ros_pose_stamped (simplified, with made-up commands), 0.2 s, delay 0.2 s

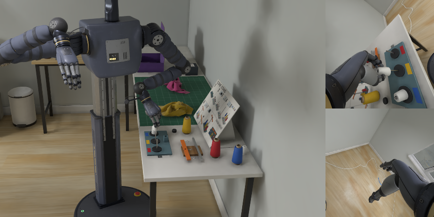R 440 -321 1359, 0 0 -100, 100 0 0, 96, tips 15 -12 123, 21 106 124, 4 106 125, -13 107 122, -28 104 102. L 142 206 909, 1 34 -94, -100 4 1, 20, tips 15 -29 124, 23 -64 125, 6 -64 125, -10 -42 56, -22 -42 51. Base. Camera 1841 -687 1903, -79 44 -42, 47 88 2
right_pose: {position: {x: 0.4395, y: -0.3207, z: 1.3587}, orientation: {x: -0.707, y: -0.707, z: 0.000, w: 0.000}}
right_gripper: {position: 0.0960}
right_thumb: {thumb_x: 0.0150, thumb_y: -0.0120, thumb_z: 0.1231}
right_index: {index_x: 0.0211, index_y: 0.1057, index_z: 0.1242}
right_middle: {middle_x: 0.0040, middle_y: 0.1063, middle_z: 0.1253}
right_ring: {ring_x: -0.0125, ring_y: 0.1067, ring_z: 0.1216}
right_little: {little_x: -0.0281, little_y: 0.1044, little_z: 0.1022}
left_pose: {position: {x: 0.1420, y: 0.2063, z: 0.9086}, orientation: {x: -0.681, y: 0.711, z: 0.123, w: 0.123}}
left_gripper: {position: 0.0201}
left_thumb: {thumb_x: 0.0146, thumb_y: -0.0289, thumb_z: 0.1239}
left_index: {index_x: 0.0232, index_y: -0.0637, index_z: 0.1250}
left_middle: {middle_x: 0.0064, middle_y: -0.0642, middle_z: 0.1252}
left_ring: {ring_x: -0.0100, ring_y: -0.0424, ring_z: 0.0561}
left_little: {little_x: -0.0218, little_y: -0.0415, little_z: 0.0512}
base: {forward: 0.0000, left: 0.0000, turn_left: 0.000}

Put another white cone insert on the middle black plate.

right_pose: {position: {x: 0.4395, y: -0.3208, z: 1.3587}, orientation: {x: -0.707, y: -0.707, z: 0.000, w: 0.000}}
left_pose: {position: {x: 0.1463, y: 0.2049, z: 0.8958}, orientation: {x: -0.682, y: 0.713, z: 0.113, w: 0.114}}
left_gripper: {position: 0.0050}
left_thumb: {thumb_x: 0.0163, thumb_y: -0.0527, thumb_z: 0.1159}
left_index: {index_x: 0.0221, index_y: -0.0525, index_z: 0.1215}
left_middle: {middle_x: 0.0054, middle_y: -0.0532, middle_z: 0.1203}
left_ring: {ring_x: -0.0103, ring_y: -0.0419, ring_z: 0.0561}
left_little: {little_x: -0.0212, little_y: -0.0411, little_z: 0.0516}
base: {forward: -0.0001, left: 0.0000, turn_left: 0.000}
